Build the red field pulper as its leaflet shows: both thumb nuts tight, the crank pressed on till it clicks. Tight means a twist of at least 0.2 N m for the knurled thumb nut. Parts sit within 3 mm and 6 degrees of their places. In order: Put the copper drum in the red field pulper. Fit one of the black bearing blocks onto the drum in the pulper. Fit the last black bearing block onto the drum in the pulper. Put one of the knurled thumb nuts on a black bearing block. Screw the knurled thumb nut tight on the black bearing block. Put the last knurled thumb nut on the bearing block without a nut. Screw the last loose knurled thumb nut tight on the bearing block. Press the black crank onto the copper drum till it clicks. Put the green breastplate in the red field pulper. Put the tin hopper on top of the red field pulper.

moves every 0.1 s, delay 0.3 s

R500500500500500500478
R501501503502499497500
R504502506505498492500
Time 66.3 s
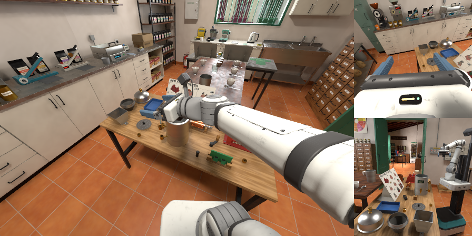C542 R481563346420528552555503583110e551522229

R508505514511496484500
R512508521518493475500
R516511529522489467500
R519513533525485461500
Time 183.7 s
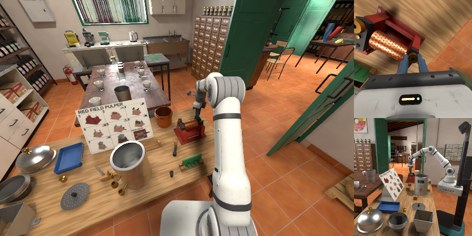C542 R542643423500600501561499579024e542547338

R499499500500514500500
hold
hold
R499499500500499500514
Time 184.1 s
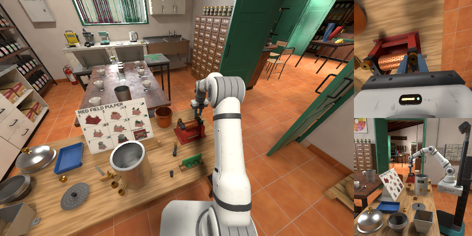C542 R542643423500600501597500525024e542547338

R499499500500499500512
hold
R500499500500500500500
R500500500500496500500
R500500500500476500500
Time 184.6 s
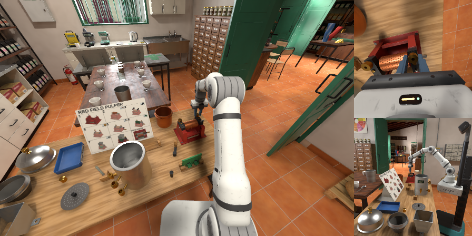C542 R542643423500600501597500524031e541547337

R500500500500455500500
R500499500500445500500
R500499499500443500500
R500500499500442500500
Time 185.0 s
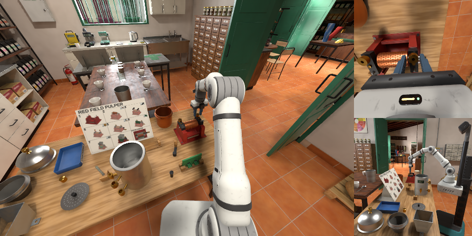C542 R542643423500600501589499546036e541547338

R500500500500442500500
R501500500500443500500
R500500500500443500500
R500500500500442500500
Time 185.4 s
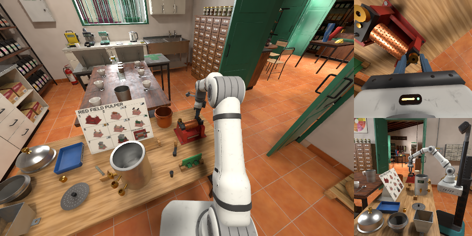C542 R542643423500600501525499597036e541547337

R500499500500442500500
R500499500500443500500
R500499499500443500500
R500500500500442500500
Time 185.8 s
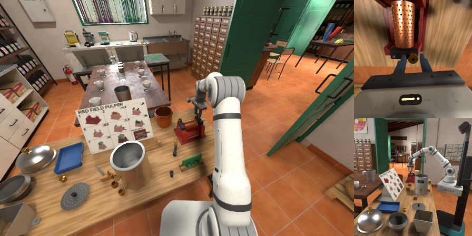C542 R542643423500600501444499583036e542547337

R500500500500442499500
R500500500500443499500
R500500500500443500500
R500500500500442500500
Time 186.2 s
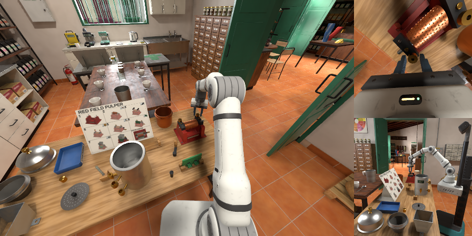C542 R542643423500600501401500513036e542547337

R500500500500442500500
R500499499500443500500
R500499499500443500500
R500500500500442499500
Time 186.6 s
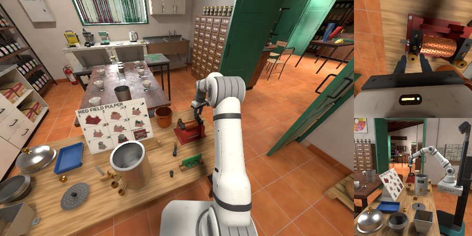C542 R542643423500600501425501434036e541547337

R500500500500442499500
R500500500500443500500
R500500500500443500500
R500500500500442500500
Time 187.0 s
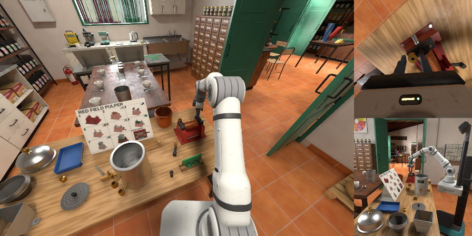C542 R542643423500600501499501400036e542547337

R500500500500446500500
R500499499500466500500
hold
R500500500500498500500
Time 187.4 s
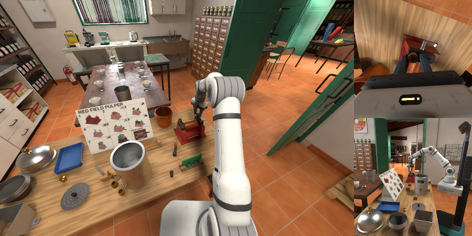C542 R542643423500600501574500433036e542547337

hold
hold
R500499499500500500464
hold
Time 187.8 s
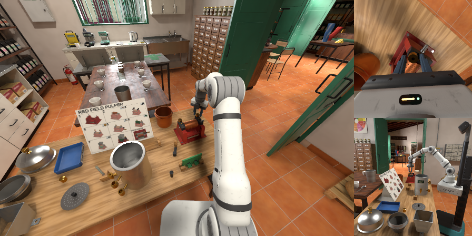C542 R542643423500600501586500449036e541547337

hold
hold
hold
hold
R500500500500504500500
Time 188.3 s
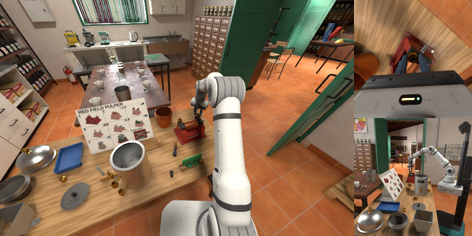C542 R542643423500600501586500449026e542547337

R500500500500524500500
R500500500500545500500
R500500500500556500500
R500500500500558500500
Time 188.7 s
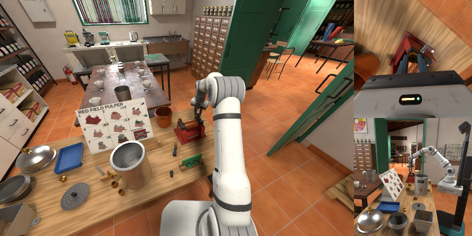C542 R542643423500600501585500447024e542547337

R500500500500558500500
R500500500500558500500
R500500500500558500500
R500500499500558500500
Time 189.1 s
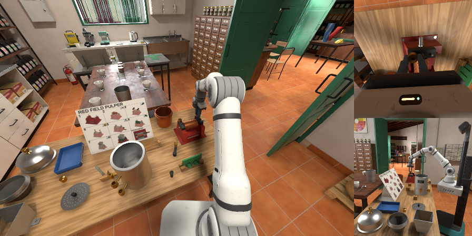C542 R542643423500600501527501404024e542547337

R500500499500558500500
R500500499500558500500
R500499499500558500500
R500499499500558500500
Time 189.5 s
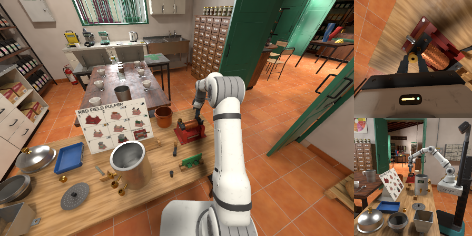C542 R542643423500600501446501416024e541547337

R500499499500558500500
R500499499500558500500
R499499499500558500500
R499499499500558500500
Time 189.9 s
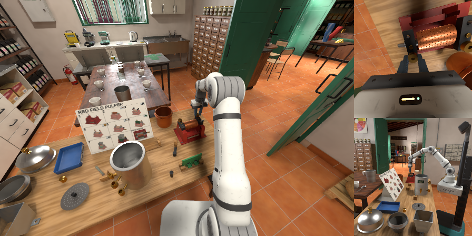C542 R542643423500600501401500486024e542547337

R499499499500558500500
R499499499500558500500
R499499499500558500500
R499499499500558500500
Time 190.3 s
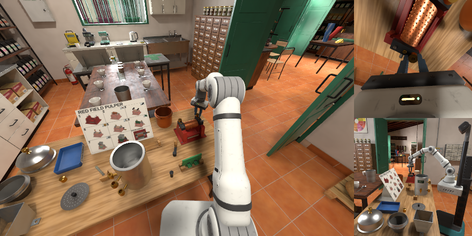C542 R542643423500600501424500565024e541548337

R499499499500558500500
R499499499500558500500
R499499500500558500500
R499499500500558500500
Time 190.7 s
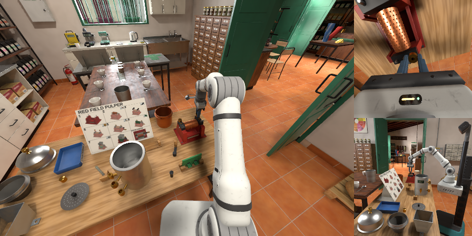C542 R542643423500600501499499600024e542547337

R499499500500558500500
R499499500500554500500
R499499500500534500500
R499499500500513500500
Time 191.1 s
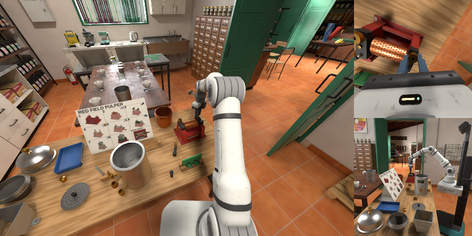C542 R542643423500600501575499567024e542547338

hold
hold
R499499500500499500515
R499499500500499500512
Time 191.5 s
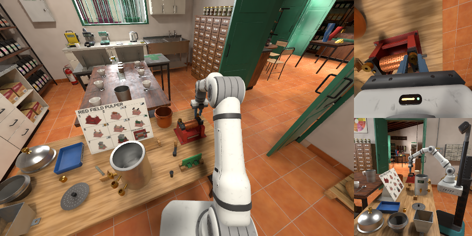C542 R542643423500600501598500521024e541547337

hold
hold
hold
hold
R500500500500496500500
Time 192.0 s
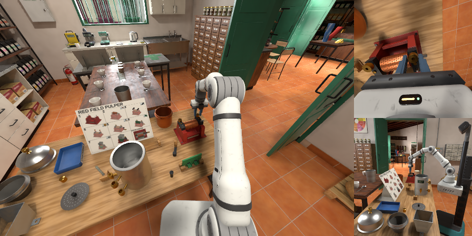C542 R542643423500600501598500521034e541547337

R500500500500477500500
R500499500500456500500
R500499500500445500500
R500500500500442500500
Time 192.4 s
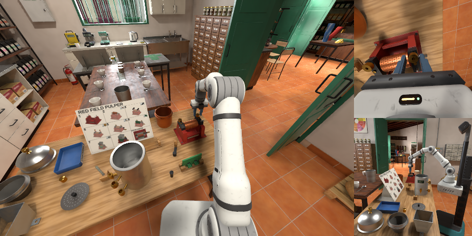C542 R542643423500600501597500523036e541547337

R500500500500442500500
R500500499500442500500
R500499499500443500500
R501499500500443500500
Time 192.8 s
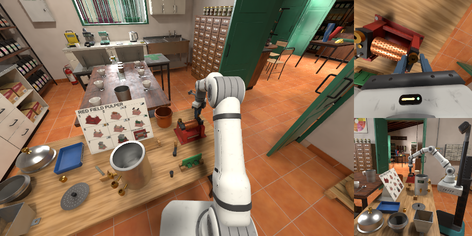C542 R542643423500600501557499582036e541547337

R501500500500442500500
R500500500500442500500
R500500500500443500500
R500499500500443500500
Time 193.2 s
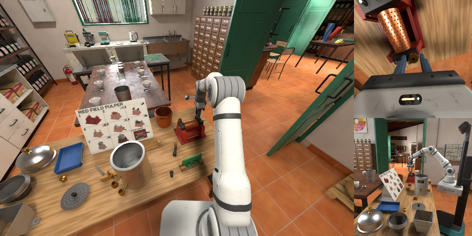C542 R542643423500600501476499597036e541547337

R500500500500442500500
R500500500500442500500
R500500500500443499500
R500500500500443499500
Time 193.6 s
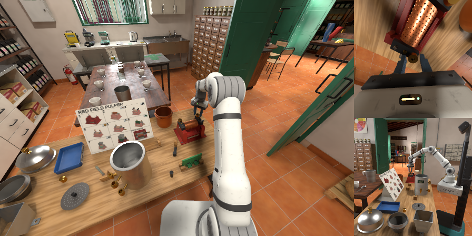C542 R542643423500600501417499556036e542547337

R500499499500442500500
R500499499500442500500
R500500500500443500500
R499500500500443500500
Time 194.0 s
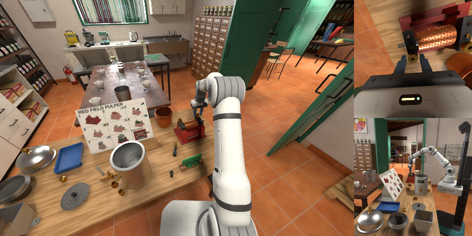C542 R542643423500600501406501465036e542547337

R500500500500442500500
R500499500500442499500
R500500500500443499500
R500500500500443500500
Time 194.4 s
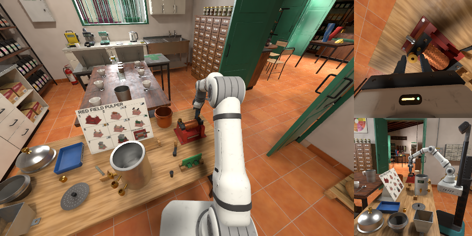C542 R542643423500600501455501411036e542547337

R501500499500442500500
R500499499500446500500
R499500500500466500500
R500500500500487500500
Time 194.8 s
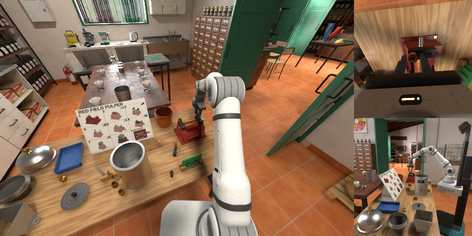C542 R542643423500600501546500411036e542547337

hold
hold
R500499500500501500464
hold
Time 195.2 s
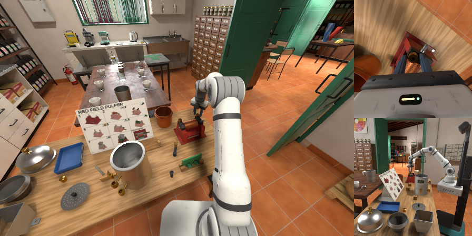C542 R542643423500600501584500446036e541547337

hold
hold
R500500500500504500500
R500500500500523500500
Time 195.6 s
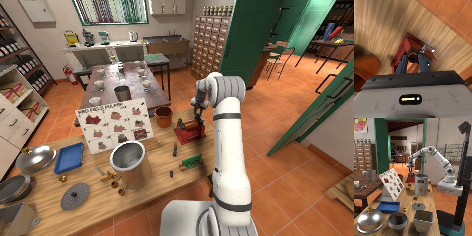C542 R542643423500600501584500446025e541547337

R500500500500544500500
R500500500500555500500
R500500500500558500500
R500500500500558500500
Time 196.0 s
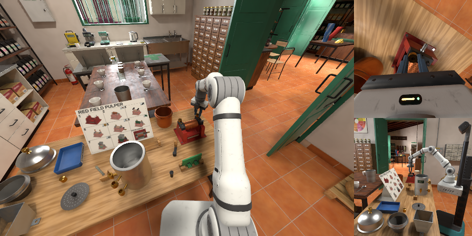C542 R542643423500600501576500435024e542547337

R500500500500557500500
R500500500500557500500
R500500499500558500500
R500500499500558500500
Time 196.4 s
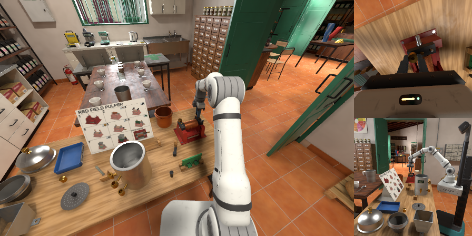C542 R542643423500600501503501400024e542547338

R500500499500558500500
R500500499500558500500
R500500499500557500500
R500500499500557500500
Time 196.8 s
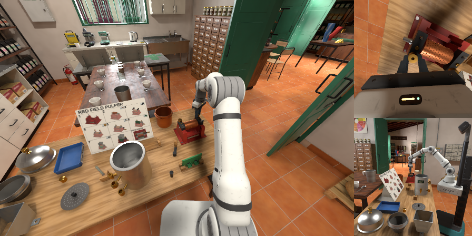C542 R542643423500600501427500431024e542547337

R500500499500558500500
R499500499500558500500
R499500499500557500500
R499499499500557500500
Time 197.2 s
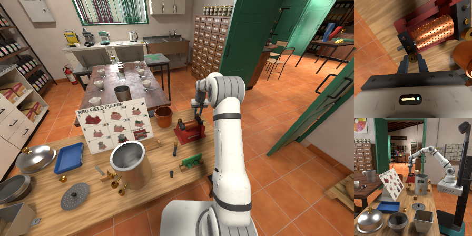C542 R542643423500600501400500508024e542548337

R499499499500558500500
R499499499500558500500
R499499499500558500500
R499499499500557500500
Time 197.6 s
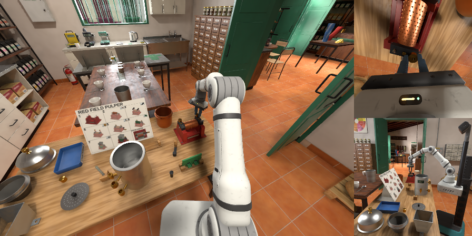C542 R542643423500600501440499580024e542547337

R499499499500557500500
R499499500500558500500
R499499500500558500500
R499499500500557500500
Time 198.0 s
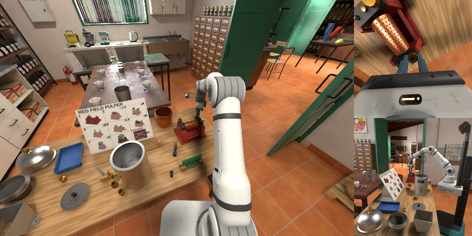C542 R542643423500600501520499598024e542547337

R499499500500553500500
R499499500500534500500
R499499500500513500500
hold
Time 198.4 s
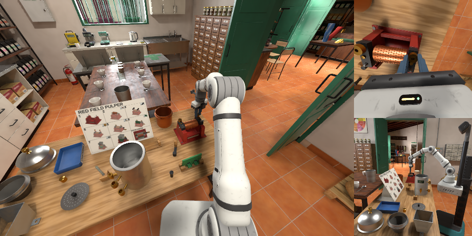C542 R542643423500600501587500550024e541547337

R499499500500500500500
hold
R499499500500500500514
R499499500500499500512
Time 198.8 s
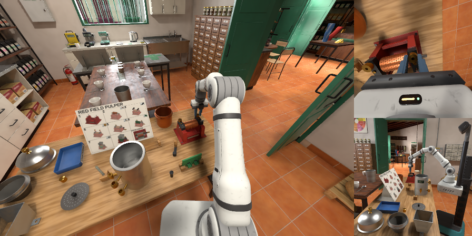C542 R542643423500600501598500521024e541547337

R500499500500499500500
hold
R500500500500496500500
R500500500500477500500
R500500500500455500500
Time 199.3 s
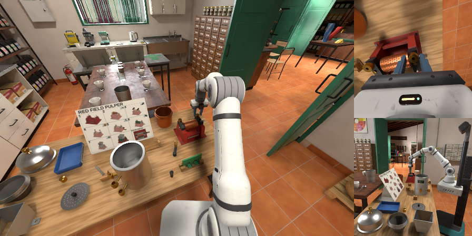C542 R542643423500600501598500521036e541547337

R500500499500444500500
R500500499500443500500
R500499500500443500500
R500499500500443500500
